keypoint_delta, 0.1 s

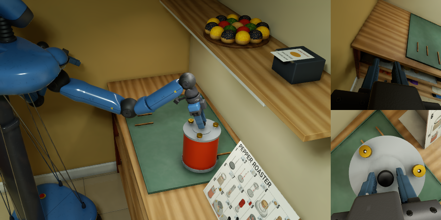R 180 905 1271, 35 93 -9, -25 0 -97, 42. L -534 901 1896, 80 54 25, 38 -13 -91, 28. Base. Camera 1156, 1 55 84, 100 -1 0

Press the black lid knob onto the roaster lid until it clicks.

R500498500501501500501501500 L500501500 B500500500
